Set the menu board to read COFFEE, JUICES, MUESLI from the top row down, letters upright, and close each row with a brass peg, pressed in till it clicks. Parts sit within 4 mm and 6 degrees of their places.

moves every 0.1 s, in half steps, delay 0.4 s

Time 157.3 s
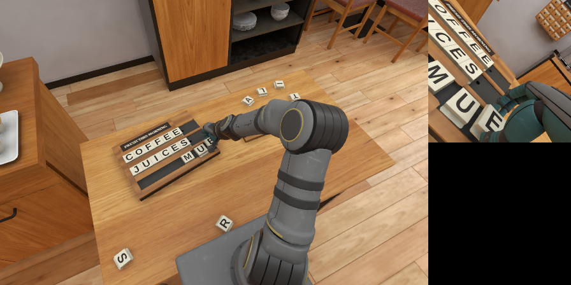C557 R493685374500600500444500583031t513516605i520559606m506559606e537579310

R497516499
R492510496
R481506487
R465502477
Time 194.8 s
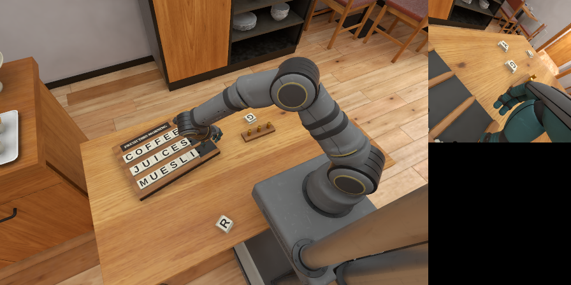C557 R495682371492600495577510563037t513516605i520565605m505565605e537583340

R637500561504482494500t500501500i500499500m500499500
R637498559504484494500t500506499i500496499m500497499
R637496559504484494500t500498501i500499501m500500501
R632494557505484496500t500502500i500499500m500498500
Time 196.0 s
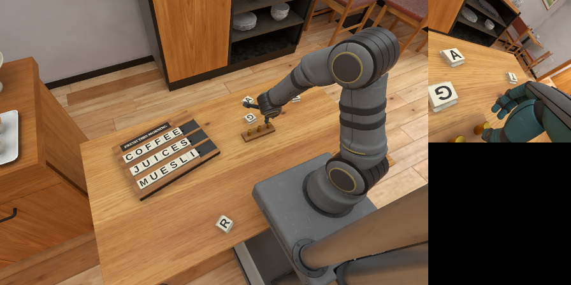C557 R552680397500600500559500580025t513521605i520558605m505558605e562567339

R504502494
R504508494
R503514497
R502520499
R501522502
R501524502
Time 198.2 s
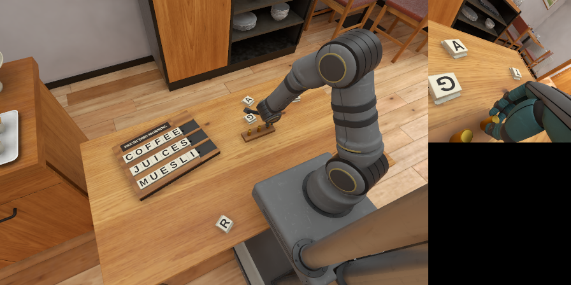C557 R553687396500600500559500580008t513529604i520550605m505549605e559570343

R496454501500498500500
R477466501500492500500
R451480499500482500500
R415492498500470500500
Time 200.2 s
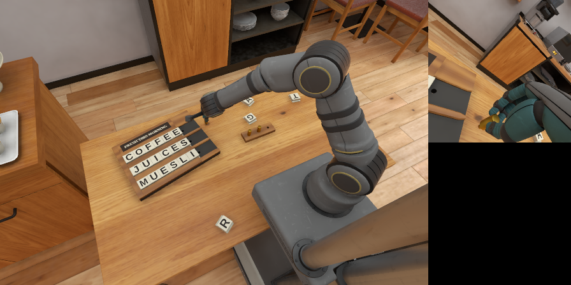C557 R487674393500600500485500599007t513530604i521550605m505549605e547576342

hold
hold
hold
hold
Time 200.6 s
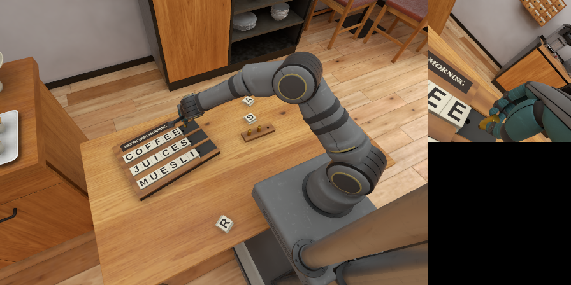C557 R467678392501600500463500593007t513530604i521550605m505549605e540585347

R503508501503500501500
R503516501505498503500
R502522499
R502520499
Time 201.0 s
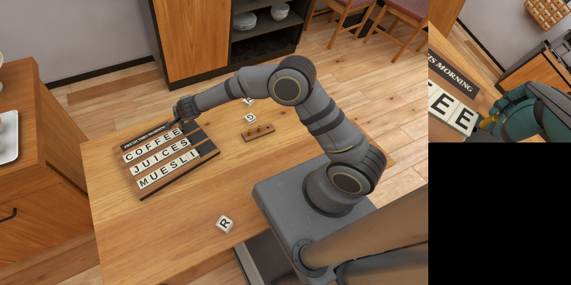C557 R465679392500600500460500592007t513530604i521550605m505549605e538587347

R503516501
R503512501
R503510501500502500500
R502510499
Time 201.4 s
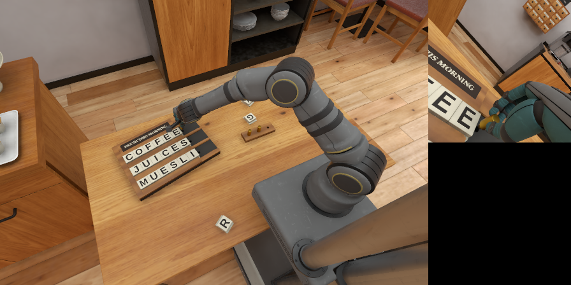C557 R465682392499600502459498591007t513530604i521550605m505549605e537588347

R502510499
R502508499
R502506499
hold
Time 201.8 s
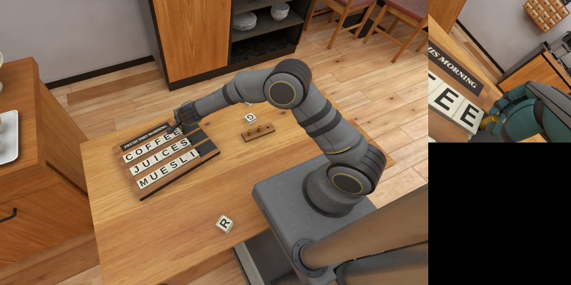C557 R465684392499600502460498591007t513530604i521550605m505549605e536589347

hold
hold
R502508499
R502514499
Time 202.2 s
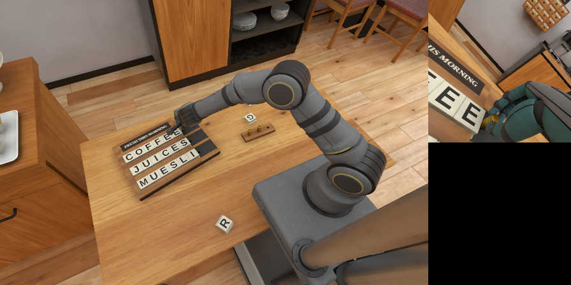C557 R465685392499600503460497592007t513530604i521550605m505549605e536590347

R502518499
R502522499
R503522501
hold
R500514500
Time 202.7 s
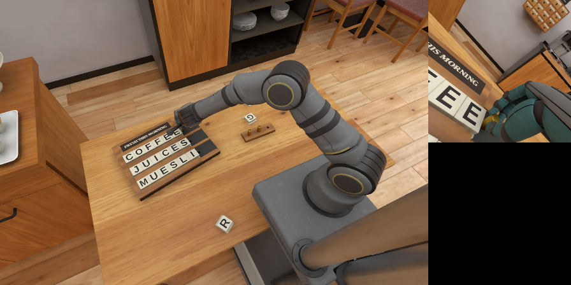C557 R465686392499600503460497592007t513530604i521550605m505549605e535590347

hold
R500508500
R500502500
R500498500
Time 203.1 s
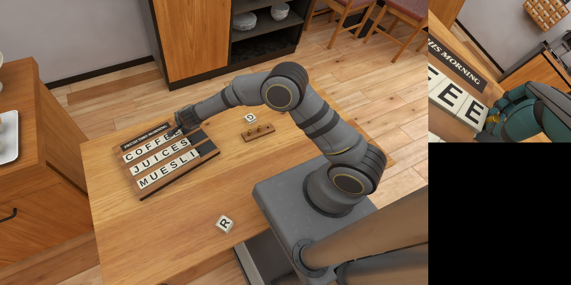C557 R465687392499600503460497592007t513530604i521549605m505549605e535591347

R500494500
hold
Rt502515495i498492497m500492497
hold
hold
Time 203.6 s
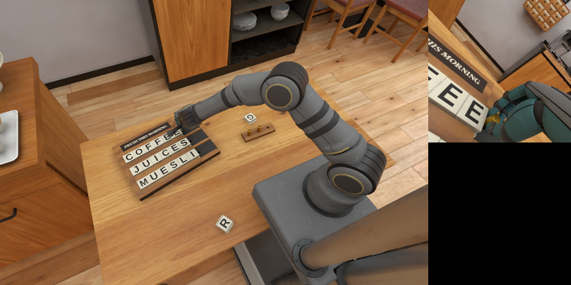C557 R465687392499600503460497592007t513530604i521549605m505549605e535591347

Rt501508498i499496499m500496498
R500498500t500500499i501500500m500500499
Rt500499500i500501500m500501500
Rt500499500i500502500m500502500
R503500501t500498500i499502500m500502500
Rt500498500i500503500m500503500
R503500501t500493500i500506500m500508500
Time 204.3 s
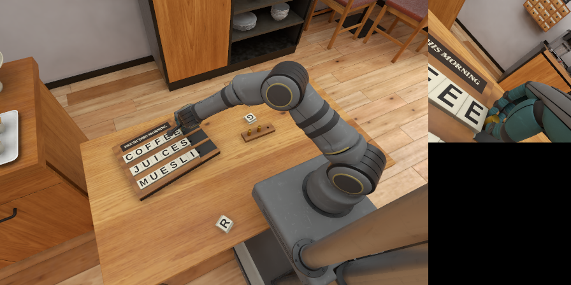C557 R465687392500600502460498592009t513529604i521550605m506549605e535590347

Rt500494500i500505500
Rm500505500
Ri499502500
hold
hold
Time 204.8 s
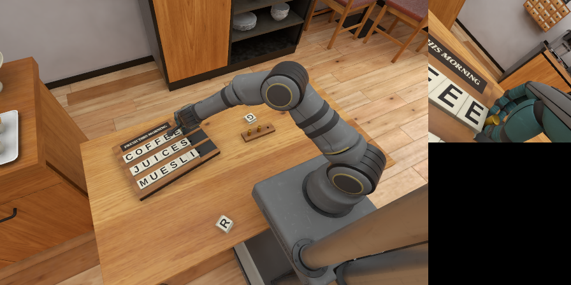C557 R465687392499600502460498592019t513524604i521555605m506555605e535590347

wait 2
R503492501
R503480501
R515470500500496500500
R537464499500488500500e530456488
R570468501500478500500e545440483
R602478503500468500500
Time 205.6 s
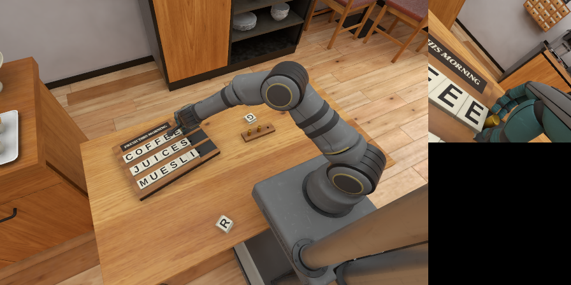C557 R465687392499600502460498592025t513521604i520558605m506558605e535590347

R625490504500462500500
R637498500497460499500
R644502496495458497500
R646504495495458497500
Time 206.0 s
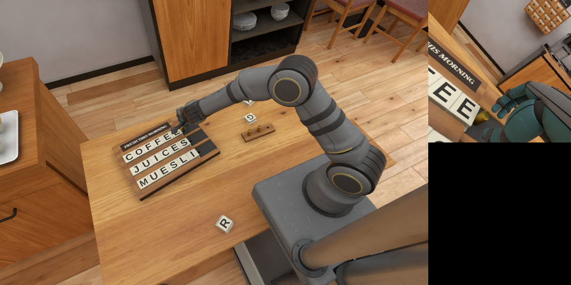C557 R469682392499600503455497589025t513521604i520558605m506558605e539585346

R644504496495458497500
R640500497497456499500
R639498500497456499500
R639496502498456501500
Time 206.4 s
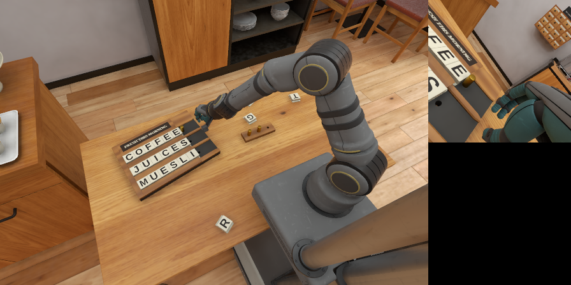C557 R489680392499600503437497578025t513521604i520558605m506558605e551575345

R638494504498456501500
R638494504501456502500
R623492505501462502500
R600490504501470502500
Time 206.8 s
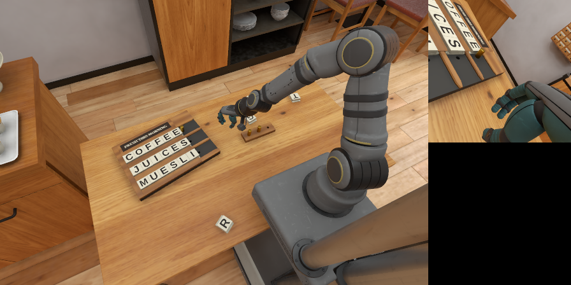C557 R512681391500600500420500560025t513521604i520558605m506558605e576572353

R566490504500480500500
R535494504500488500500
hold
hold
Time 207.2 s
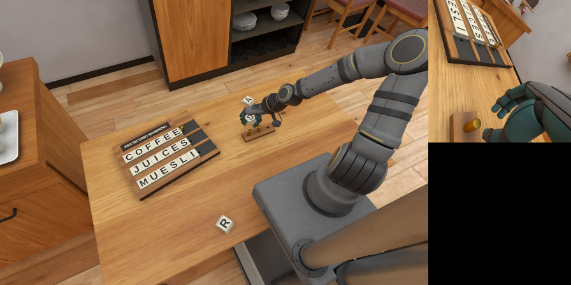C557 R535681391500600500408500540025t513521604i520558605m506558605e603576352

hold
hold
hold
hold
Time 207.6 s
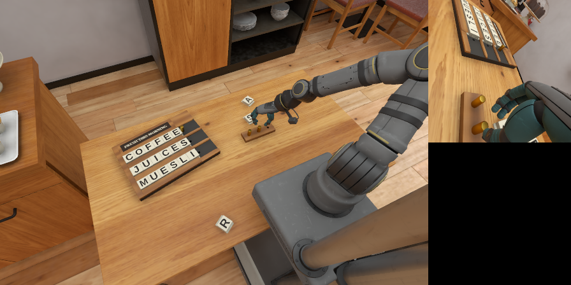C557 R543680391500600500405500531025t513521604i520558605m506558605e612579349

R499500503
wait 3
R498514501
R499528503
R499536503
R501534502t500503500i500499500m500497500
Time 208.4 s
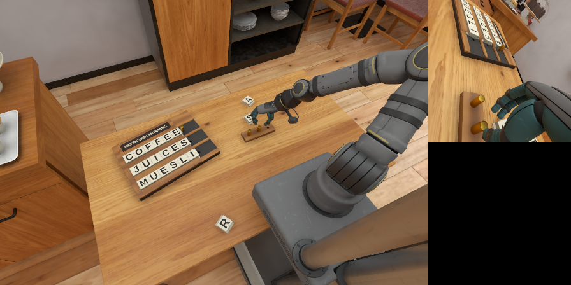C557 R543680392500600500405500531025t513521604i520558605m506558605e612579349

R500528500t500505500i500496500m500495500
R500520500m500495500
R500512500t500504500i500496500m500495500
Rt500503500i500496500m500495500
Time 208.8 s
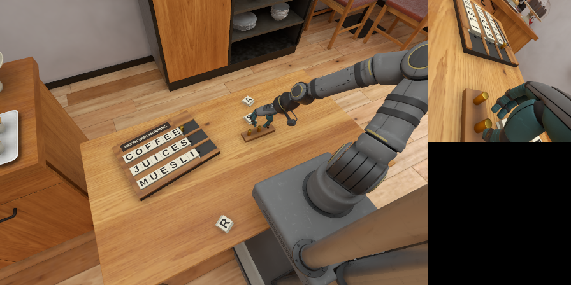C557 R543684392500600500405500531025t513521604i520558605m506558605e612581352

Rt500503500i500496500m500495500
Rt500504500i500496500m500494500
Rt500499500i500496500m500494499
Ri500496500m500500499
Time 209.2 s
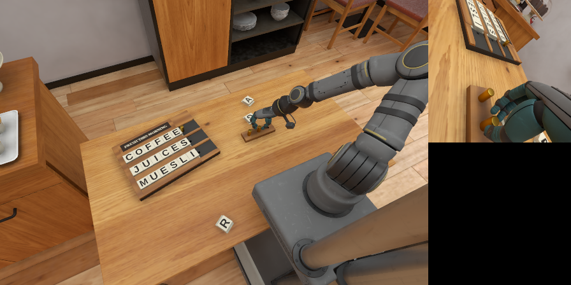C557 R543687392500600500405500531015t513526604i520554605m506553605e612583354

R500494500i500496500
R500486500i500495500
R500472500t500506498i500499499m500497499
R500462500t501511497i499497498m499494498
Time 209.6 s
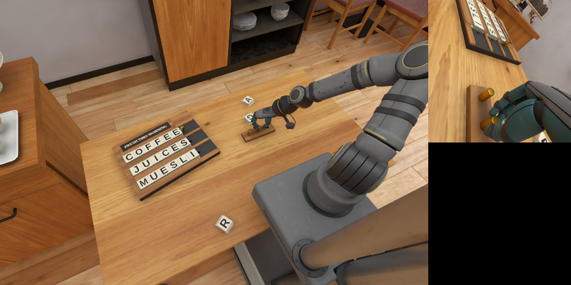C557 R543687392500600500405500531011t513526605i520550605m506548606e611584354

R500456500t501509498i499499499m499495499
R500454500t501509498i499497499m499495499e493470471
R500452500t501510497i499496498m500494498
R496454501t500510497i499495498
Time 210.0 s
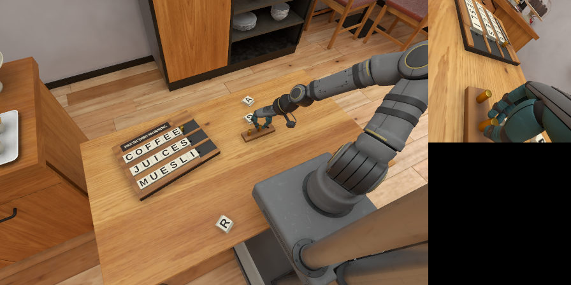C557 R543685392500600500405500531010t513526604i520547605m506549605e611582353

R476466497t500511497i499495498m500493497
R448482494
R411494484
R383498481
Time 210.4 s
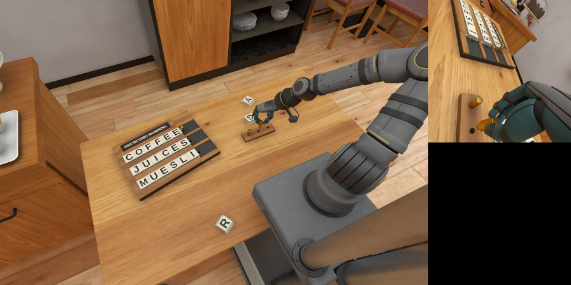C557 R543677392500600500405500531008t514528604i520548605m505548606e611578348

R364498476
R358498476t500512496i499494498m500492496
R355498475t500514496
R355498475t500515495i498493498m499491496
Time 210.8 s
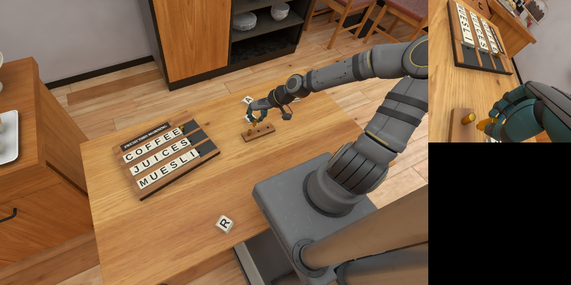C557 R534674390500600500405500531007t514528604i520547605m505548606e606575348

R355498473
R355500473m499491495
R355508473i499493497
R359520474
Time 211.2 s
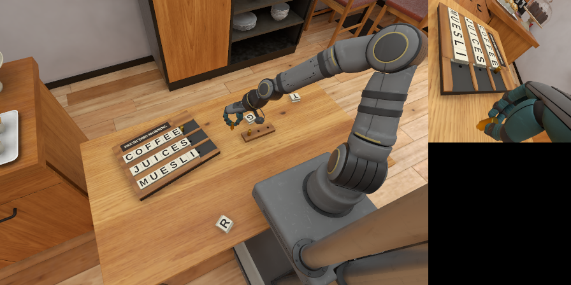C557 R511674386500600499405501531007t513528604i520547605m506548605e588572353

R382526479
R413528484
R451520491
R477510495
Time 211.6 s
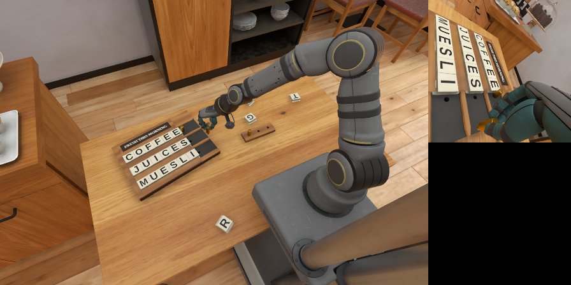C557 R488675382500600499405500531007t513528604i520547605m505547605e567573353

Rt499512495i499495498m500492496
Rt498510497i499497499m500493497
hold
hold
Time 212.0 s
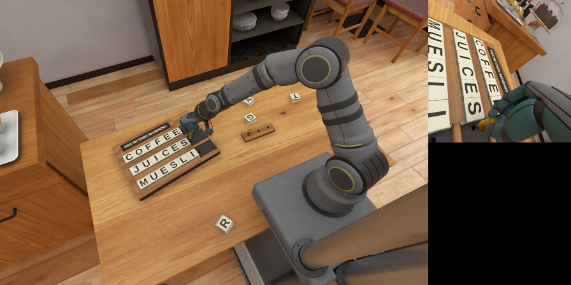C557 R474679380500600500405500531007t513528604i520547605m505547605e552578351

hold
hold
R504498501
hold
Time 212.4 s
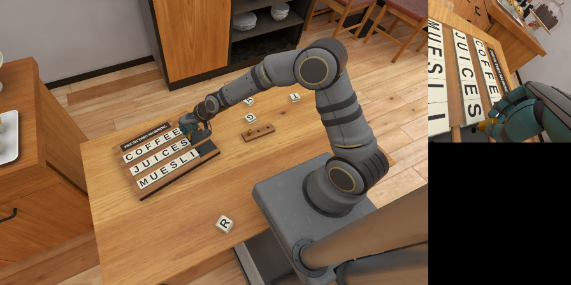C557 R473679379500600500405500531008t512527604i520547605m505548605e551579350

hold
hold
hold
R500506500506500498500
R498512501510500497500
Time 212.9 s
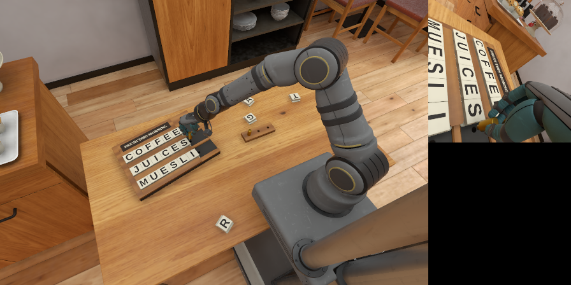C557 R474679379500600500405500531008t512527605i520547605m505548605e551578351

R497516499510500497500
R498518501
R501516502
R503512501
R503510501
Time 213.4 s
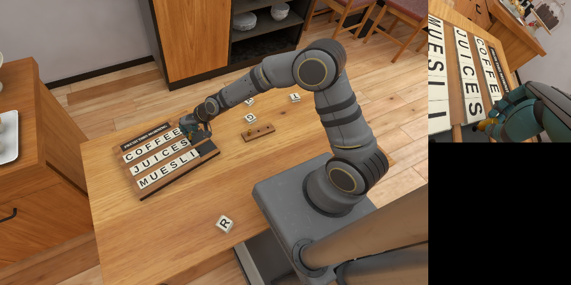C557 R473681379501600503405500531008t512527605i520547605m505548605e550578349

R502508499
R500510500
R500508500
hold
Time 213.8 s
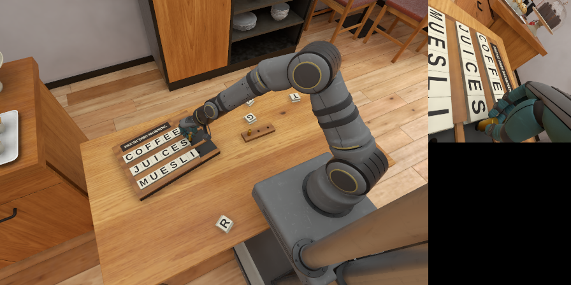C557 R473683379502600505405500531008t512527605i520547605m505548605e548580349

R502504499t501512497m500492496
Rt501513495i499496498m500491495
Rt501515495i499495498m499490495
hold
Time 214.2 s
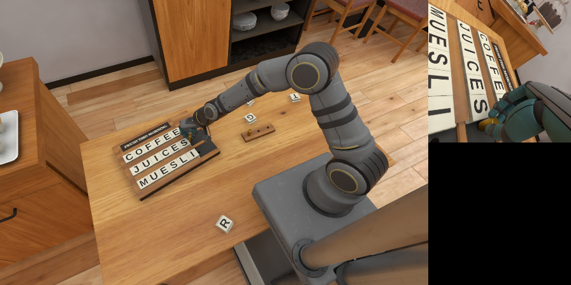C557 R473684379501600505405500531008t512527604i520547605m505548605e547580349

hold
R502506499m500490495
R500512500
R500518500
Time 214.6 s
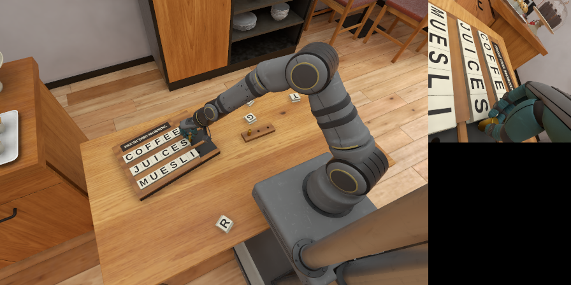C557 R473685379501600505405500531007t513528604i520547605m505547605e547581350

R502522499500500500500
R502520499
R502518499
hold
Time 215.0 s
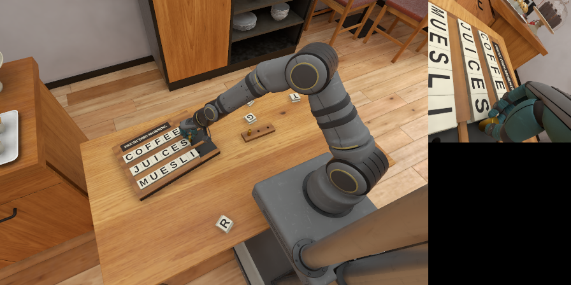C557 R473685379501600505405500531007t513528604i520547605m505547605e547581350

R502514499
R502508499
R502500499
R502496499
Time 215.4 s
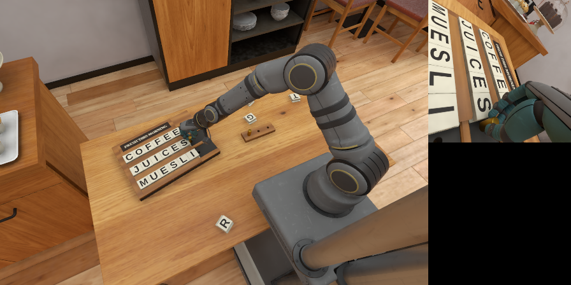C557 R473687379501600505405499531007t513527604i520546604m505547605e546582350

R502494499
hold
Rt500513496i499497499m499491495
Rt500511496
Rt500513496
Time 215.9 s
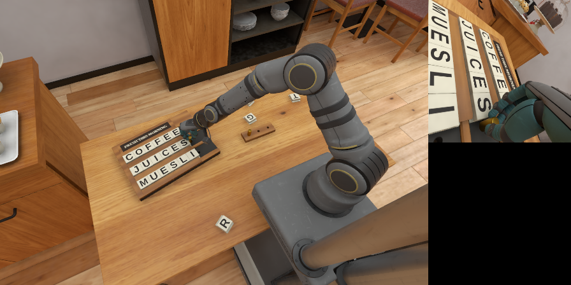C557 R473687379501600505405500531007t513527604i520546604m505547605e546582350

Rt500515495i499495498m500490494
hold
Rt500508497i499498499m500495497
Rt499500500i499500500m499499500
R502498499t500499500i500501500m499501500
Rt500498500i500502500m499502500
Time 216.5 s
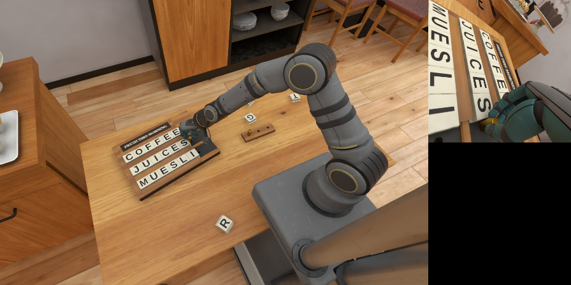C557 R473686379501600505405500531007t513527604i520547605m506548605e547581350

Rt500498500i500502500m499502500
Rt500497500i500503500m499503500
Rt500494500i500508500m500509500
Rt500496500i500508500m500508500
Rm501506500
hold
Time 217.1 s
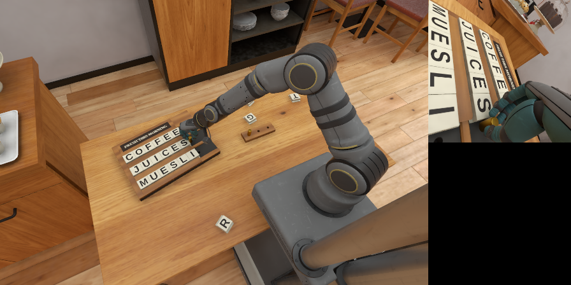C557 R473686379501600505405500531013t513525605i520549605m505550605e547581350

R501500502
hold
hold
hold
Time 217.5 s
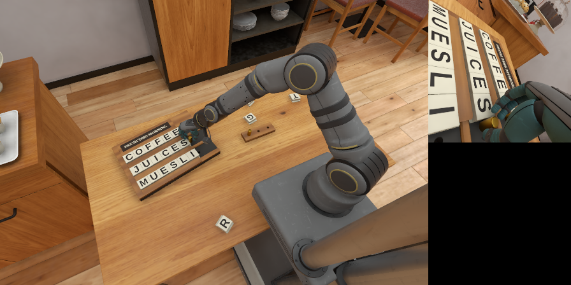C557 R473686379501600505405500531025t512520605i520557605m505558605e547581350

R503492501
R503480501
R513470502
R533466504
R562474510
R590484513498500501500
R612492517496500501500
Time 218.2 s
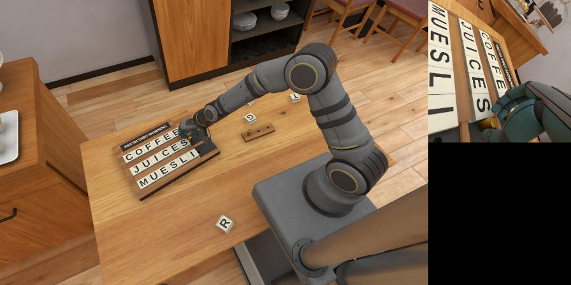C557 R473685379501600505405500531025t512520605i520558605m506558605e547581350

R621496518
R625498517496500501500
R625500517
R625500517496500499500
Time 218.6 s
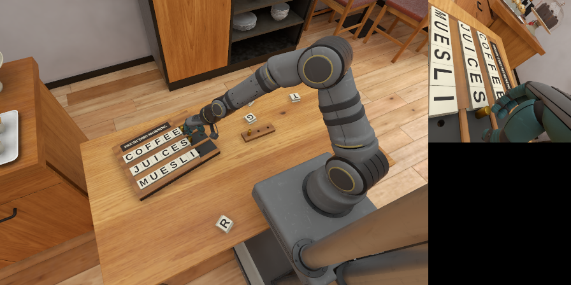C557 R481681380501600505405500531025t512520605i520558605m506558605e554576350

R623500517496500499500
R623500517496500501500
R625498517496500501500
R612496517496500501500
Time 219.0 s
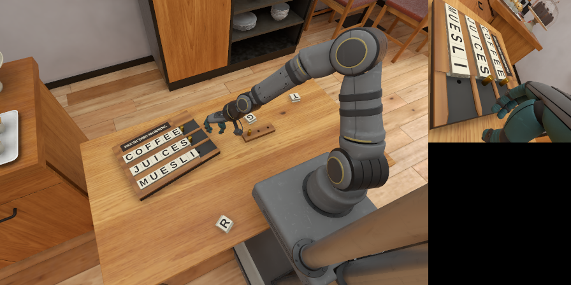C557 R500681383501600503405499531025t512520605i520558605m506558605e572574355

R590494513
R560494510
R533496504
hold
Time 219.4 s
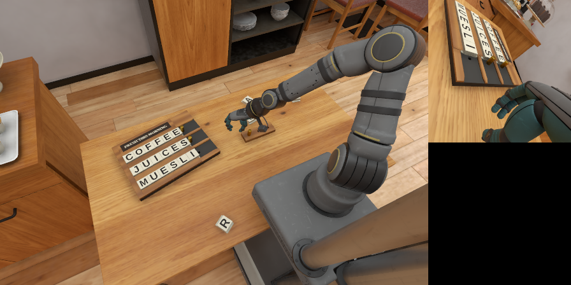C557 R520681385500600502405500531025t512520605i520558605m506558605e592575356

hold
hold
hold
hold
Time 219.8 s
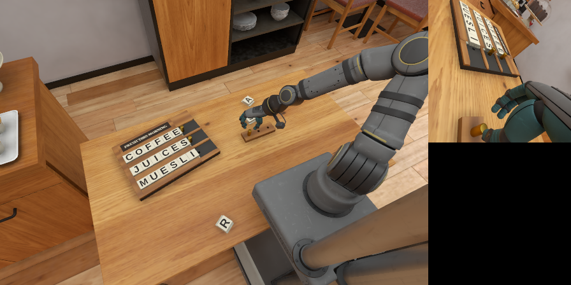C557 R532680387500600500405500531025t512520605i520558605m506558605e604577352

hold
R499500503
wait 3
R501514502
R501528502
R501536502
R500534500t500504500i500499500m500497500
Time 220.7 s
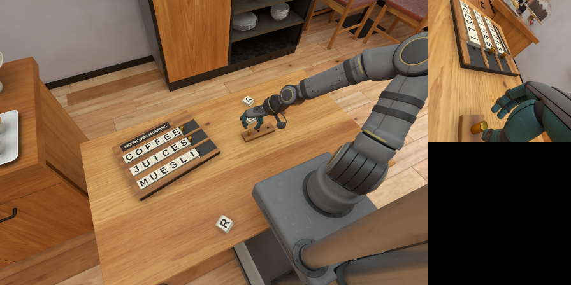C557 R533680387500600500405500531025t512520605i520558605m506558605e605577352

R500526500t500506500i500496500m500495500
R500520500m500495500
R501512502t500505500i500496500m500495500
Rt500504500i500496500m500495500
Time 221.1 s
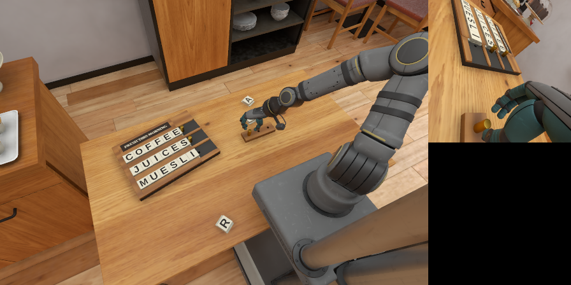C557 R533683387500600500405500531025t512520605i520558605m506558605e604579355

Rt500504500i500496500m500495500
Rt500505500i500496500m500495500
Rt500500499i500496500m500495500
Rt500504499i500499500m500498499
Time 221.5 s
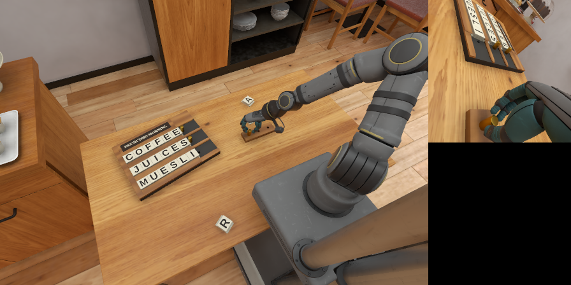C557 R533687387500600500405500531015t513526605i520554605m506553605e603581357

R500494500t501511497i499497499m499496498
R500486500t502518494i499495498m499495496
R500474500i499494497m499493496
R496462499t501516494i498491497m500492496
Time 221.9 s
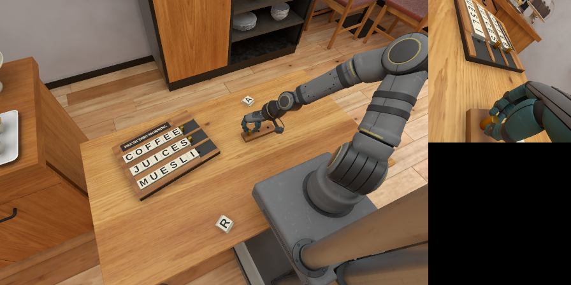C557 R533687387500600500405500531010t513527605i520550605m506549606e603581357

R479456492m500493497
R454456481i498490497
R423468470
R399482459
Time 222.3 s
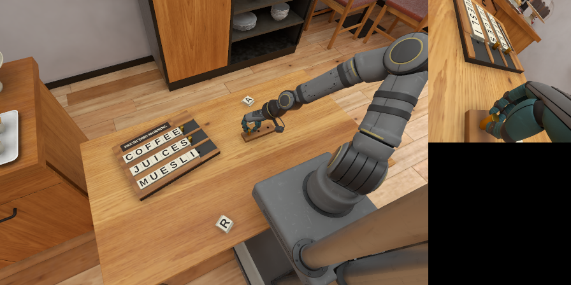C557 R532686387500600500405500531006t513531604i520551605m505548605e604580356

R382492454
R375496450
R375498450
R374498448
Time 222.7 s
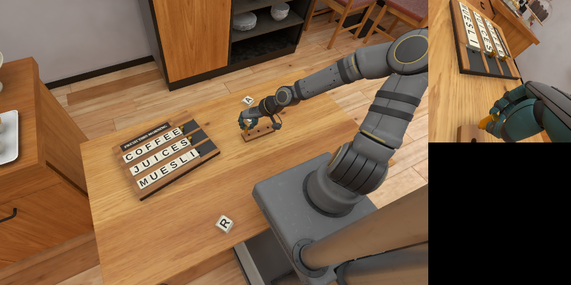C557 R527679385500600500405500531006t513531604i520551605m505547605e599575353

R374498448
R377498449
R398502457
R424506466
